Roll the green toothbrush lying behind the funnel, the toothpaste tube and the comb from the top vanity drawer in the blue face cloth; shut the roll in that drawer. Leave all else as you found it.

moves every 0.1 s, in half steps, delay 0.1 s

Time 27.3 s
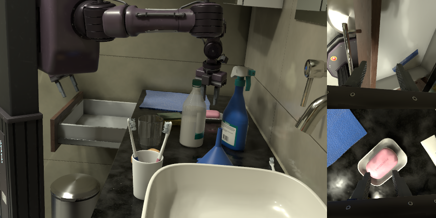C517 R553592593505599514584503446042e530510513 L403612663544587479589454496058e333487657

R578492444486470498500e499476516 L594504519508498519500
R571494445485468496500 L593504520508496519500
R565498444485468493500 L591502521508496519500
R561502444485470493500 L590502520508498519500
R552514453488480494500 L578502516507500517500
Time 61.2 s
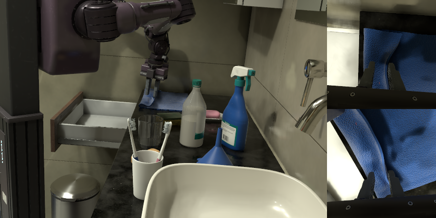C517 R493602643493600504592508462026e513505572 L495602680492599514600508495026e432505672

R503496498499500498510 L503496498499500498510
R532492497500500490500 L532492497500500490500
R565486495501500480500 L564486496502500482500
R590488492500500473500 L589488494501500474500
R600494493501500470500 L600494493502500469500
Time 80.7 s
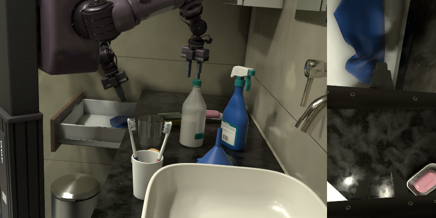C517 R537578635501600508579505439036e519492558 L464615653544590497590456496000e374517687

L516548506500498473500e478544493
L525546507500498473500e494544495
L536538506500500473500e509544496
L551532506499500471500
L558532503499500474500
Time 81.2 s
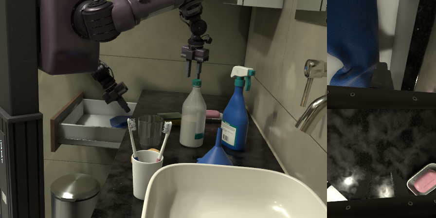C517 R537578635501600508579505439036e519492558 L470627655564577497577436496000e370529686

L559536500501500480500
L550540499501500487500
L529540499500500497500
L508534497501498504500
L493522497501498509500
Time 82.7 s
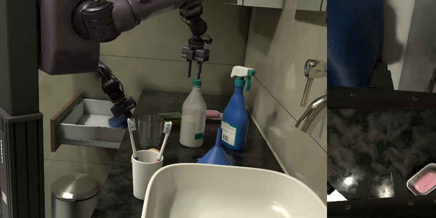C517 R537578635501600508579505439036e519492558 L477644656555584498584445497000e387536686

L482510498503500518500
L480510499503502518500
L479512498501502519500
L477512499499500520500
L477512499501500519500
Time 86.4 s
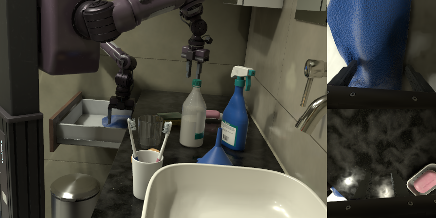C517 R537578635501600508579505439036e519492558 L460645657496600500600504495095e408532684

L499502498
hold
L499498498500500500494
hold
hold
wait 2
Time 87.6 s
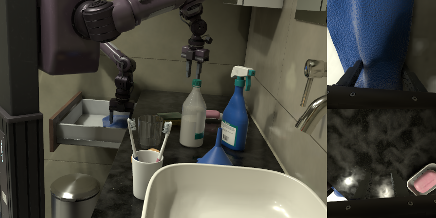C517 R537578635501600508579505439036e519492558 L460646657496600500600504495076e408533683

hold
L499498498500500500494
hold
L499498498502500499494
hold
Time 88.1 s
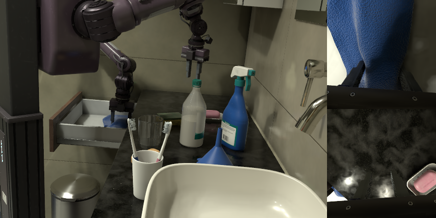C517 R537578635501600508579505439036e519492558 L460646657496600500600504495065e408533683

L499500498500500500494
hold
L500498497500500500494
hold
L499498498500500500494
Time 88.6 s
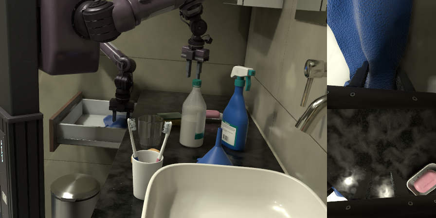C517 R537578635501600508579505439036e519492558 L460646657497600500600503495048e408533683

hold
L499500498
hold
L499500498500500500494
hold
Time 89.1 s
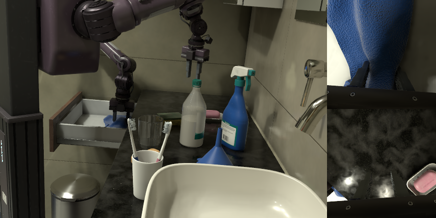C517 R537578635501600508579505439036e519492558 L460646657496600500600504495046e408533683

hold
L497486500501500494500
L496472498500500490500e472480512
L496466498499500481500e459474515
L497464495500500476494e440480516
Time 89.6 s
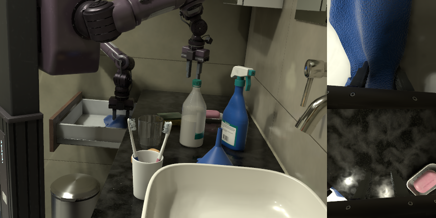C517 R537578635500600508579505439036e519492558 L460643657500600500600500495044e405531685

L497466495500500473494
L498472494498500472500
L500476493498500472500
L501476494499500471504
L501478494499500471504
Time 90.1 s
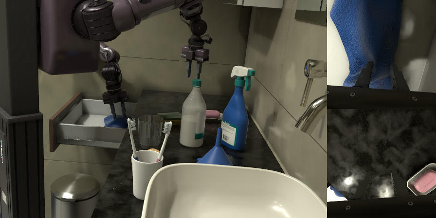C517 R537578635501600508579505439036e519492558 L459635656525597499597475495035e386527688

L501484494499500478504
L500492497500500490504
L500498497499500498504
L500500497500500500504
L500500497500500500504
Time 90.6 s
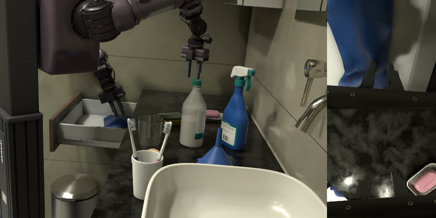C517 R537578635501600508579505439036e519492558 L459632655539592498592461496022e375527687

L498498497500500500504
L498498497500500500504
L500498497500500500504
L500500497500500500504
L499500498501500504540
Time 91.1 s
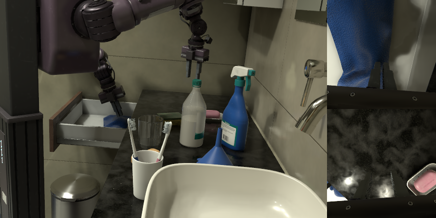C517 R537578635501600508579505439036e519492558 L459632655539592498592461496005e375527687

L496498501501500512540
L495496503502500520540
L493496507501500526540
L495496506502500530540
L498498504503500532540
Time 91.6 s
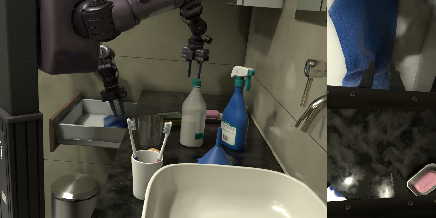C517 R537578635501600508579505439036e519492558 L458632656527596499596473495032e383526688

L503500500502500530540
L503502498501500526540
L503500498502498520533
hold
L499498498500500503500
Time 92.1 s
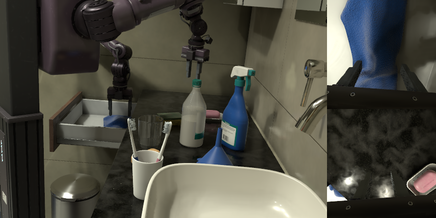C517 R537578635501600508579505439036e519492558 L459632657501600500600499496083e401526687

hold
hold
hold
hold
hold
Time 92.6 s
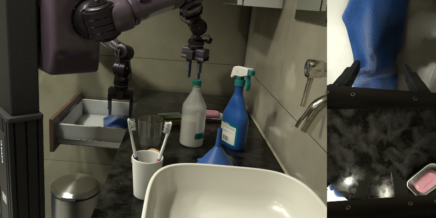C517 R537578635501600508579505439036e519492558 L459632657500600500600500496084e401526686

hold
hold
L500532497501500509500
L503564498501502519500
L505562497501502519500
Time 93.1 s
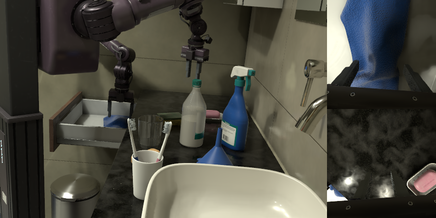C517 R537578635501600508579505439036e519492558 L459637657495600500600505495088e404528686

L503542498501500512492e547522479
L493520497501500509500
L487502499503500510500
L484496499501500512492
L487494499500500510494
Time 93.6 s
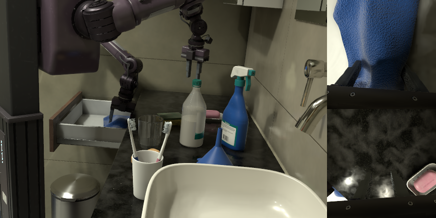C517 R537578635501600509579505439036e519492558 L458645657483599501598517495076e415533681

L492496499502500506500
hold
hold
L499498498500500500492
hold
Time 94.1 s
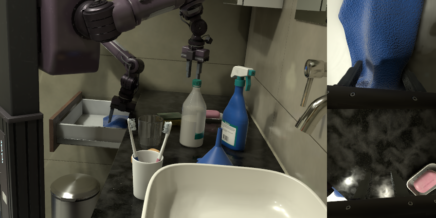C517 R537578635501600508579505439036e519492558 L457645657479598502598521495067e417533680

L499498498500500500492
hold
L499498498500500500492
hold
L499500498500500500492
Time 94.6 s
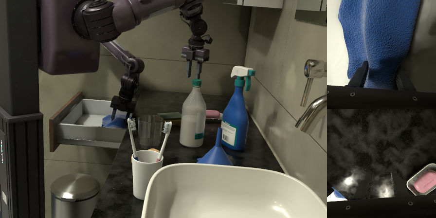C517 R537578635501600508579505439036e519492558 L457645657479598502598521495050e417533680

hold
L499498498500500500492
hold
L497500500500500500492
hold
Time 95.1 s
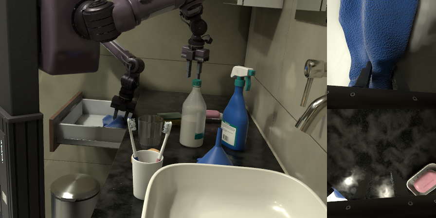C517 R537578635501600508579505439036e519492558 L457644657479598501598521495031e417533680

L497500500500500500492
hold
L496500498500500500492
hold
hold
L499502498
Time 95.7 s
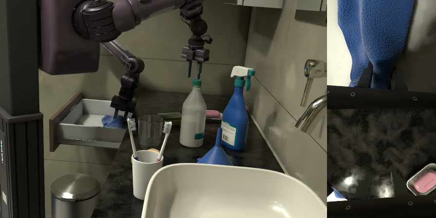C517 R537578635501600508579505439036e519492558 L457644657479598501598521495030e417533680

hold
L499500498
hold
L499494498500500497500
L498486497501500494500
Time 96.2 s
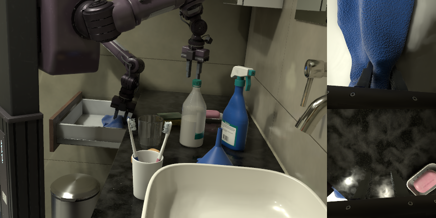C517 R537578635501600508579505439036e519492558 L457644657479598501598521495030e417533680

L498478497501500494500
L499472496500500493500
L500468497500500493500
L500470497498500494500
L500482497
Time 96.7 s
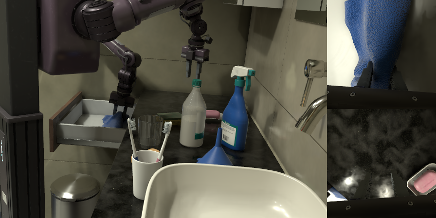C517 R537578635501600508579505439036e519492558 L457638657485599501599515495030e412530683

L499494498
hold
hold
hold
L499492496500500493500
L501486494500500486500
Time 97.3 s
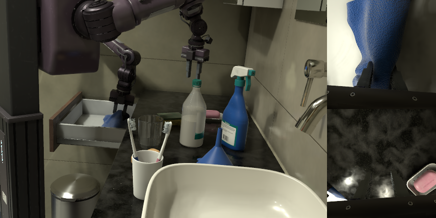C517 R537578635501600508579505439036e519492558 L457637656486599501599514495030e411529683

L504478495499500478500
L503474493500500476500
L503474493500500473500
L504474492499500471500
L507474493498500472500
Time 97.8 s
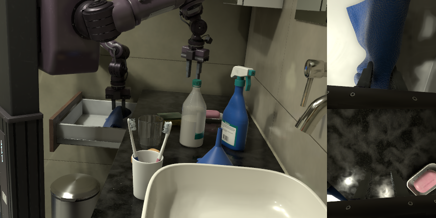C517 R537578635501600508579505439036e519492558 L458631655508600500600492495030e397526687

L505478494499500474500
L507484495499500474500
L507488495498500472500
L508488497499500471500e442498494
L506488498499500471500
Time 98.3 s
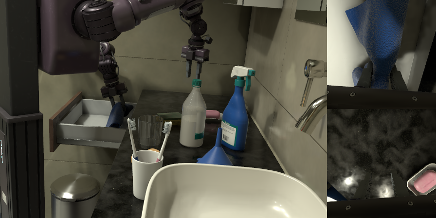C517 R537578635501600508579505439036e519492558 L460626654533594499594467496030e379526688

L508488497499500471500
L507490495499500474500
L506490498500500476500
L506490498499500478500
L503494498500500486500
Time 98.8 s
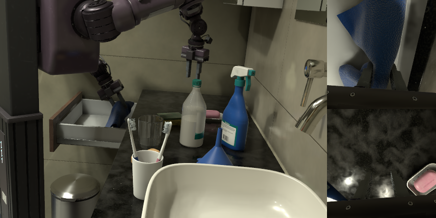C517 R537578635501600508579505439036e519492558 L462624654555583498583445496030e365526685

hold
hold
hold
L496500498
L482506498
L464516498500502503500
